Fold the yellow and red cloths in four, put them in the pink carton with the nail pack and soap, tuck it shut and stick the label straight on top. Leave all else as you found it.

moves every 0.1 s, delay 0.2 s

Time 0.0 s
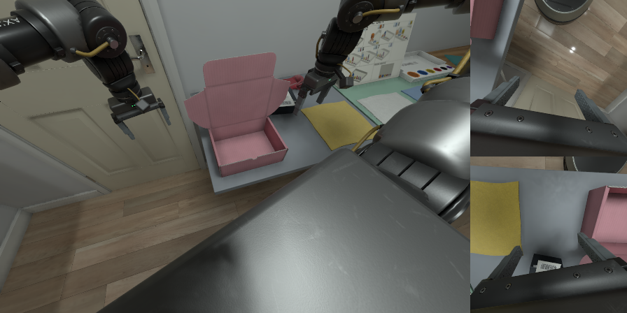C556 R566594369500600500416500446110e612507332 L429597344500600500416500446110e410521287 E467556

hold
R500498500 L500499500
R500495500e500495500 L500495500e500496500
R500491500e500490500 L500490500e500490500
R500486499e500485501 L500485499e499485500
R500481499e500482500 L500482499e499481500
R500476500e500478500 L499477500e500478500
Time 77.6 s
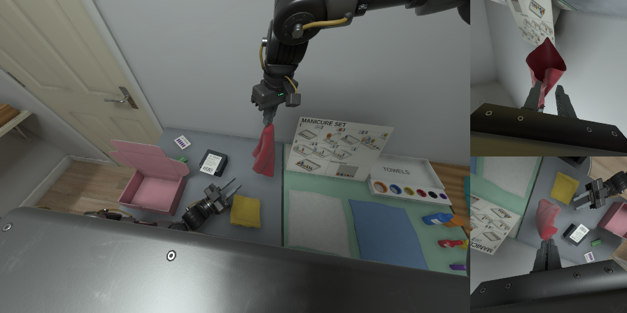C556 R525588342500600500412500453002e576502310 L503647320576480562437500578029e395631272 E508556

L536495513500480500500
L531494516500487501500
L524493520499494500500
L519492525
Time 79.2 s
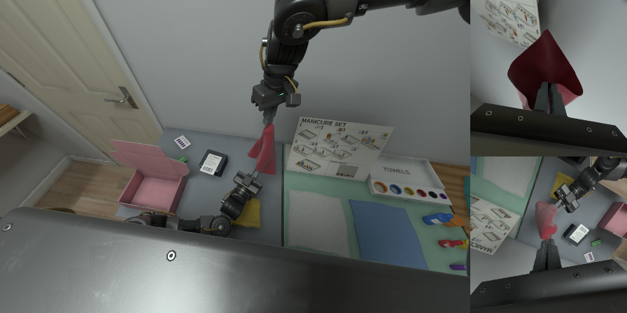C556 R525588342500600500412500453002e576502310 L528641338556479581418501557000e430641272 E508556

hold
hold
L500499500
hold
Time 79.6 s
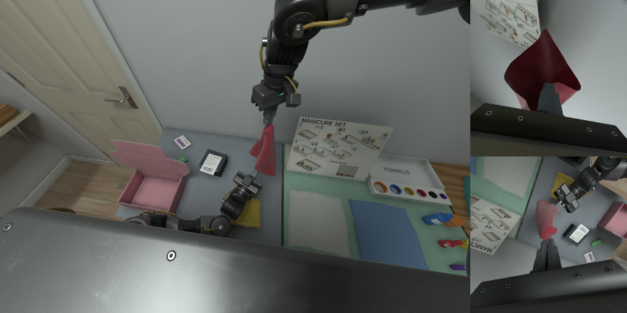C556 R525588342500600500412500453002e577502310 L528641338556479581418501557000e430641272 E508556

hold
hold
hold
hold
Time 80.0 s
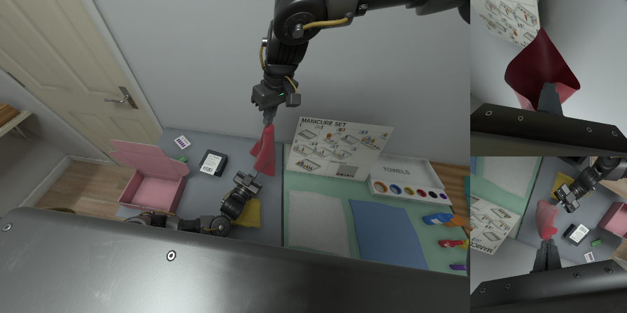C556 R525588342500600500412500453002e576502310 L528641338556479581418501557000e430641272 E508556

hold
hold
hold
hold
hold
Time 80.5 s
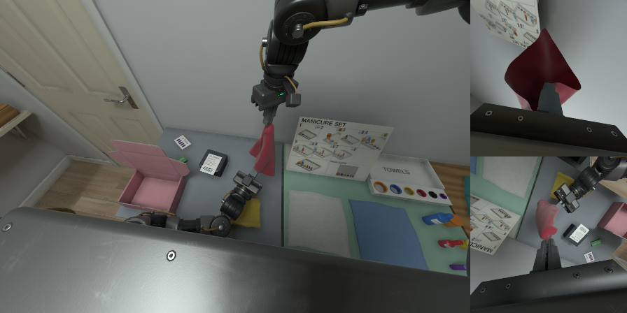C556 R525588342500600500412500453002e576502310 L528641338556479581418501557000e430641272 E508556

hold
hold
hold
hold
